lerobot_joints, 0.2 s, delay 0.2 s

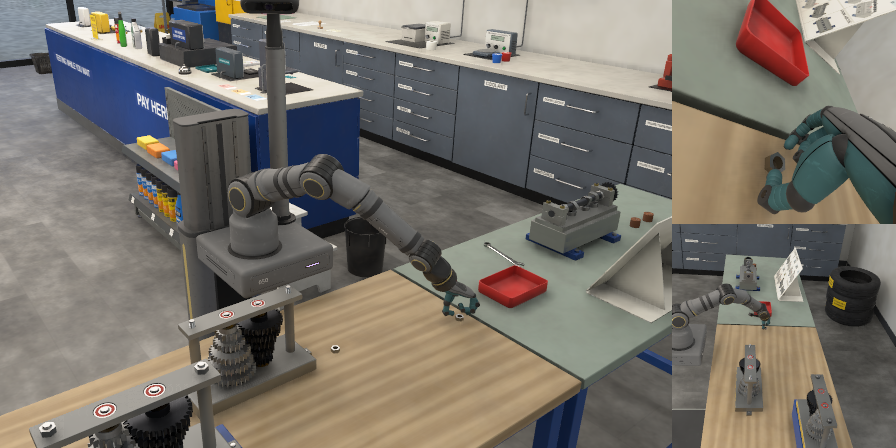R joints -13 60 24 76 10 17 -49, 528 331 830, 0 0 -100, 49 87 0, 17, tips 14 19 90, 14 60 92, 5 37 62. Torso joints 573. Base. Camera 1488 -760 1733, -74 54 -41, 59 81 0
{"j1.pos": -12.6, "j2.pos": 60.2, "j3.pos": 23.9, "j4.pos": 76.0, "j5.pos": 9.5, "j6.pos": 17.2, "j7.pos": -49.4, "grip.pos": 21, "thumb_x.pos": 14.1, "thumb_y.pos": 18.7, "thumb_z.pos": 90.4, "index_x.pos": 14.0, "index_y.pos": 60.0, "index_z.pos": 91.5, "middle_x.pos": 5.3, "middle_y.pos": 36.7, "middle_z.pos": 62.2, "t1.pos": 572.8, "forward.pos": 0.0, "left.pos": 0.0, "turn_left.pos": 0.0}

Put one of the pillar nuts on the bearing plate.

{"j1.pos": -12.5, "j2.pos": 62.3, "j3.pos": 24.2, "j4.pos": 75.4, "j5.pos": 9.3, "j6.pos": 15.9, "j7.pos": -50.2, "grip.pos": 22, "thumb_x.pos": 14.2, "thumb_y.pos": 18.6, "thumb_z.pos": 90.4, "index_x.pos": 14.0, "index_y.pos": 60.1, "index_z.pos": 91.6, "middle_x.pos": 5.4, "middle_y.pos": 36.7, "middle_z.pos": 61.8, "t1.pos": 572.8, "forward.pos": -0.2, "left.pos": 0.0, "turn_left.pos": 0.0}
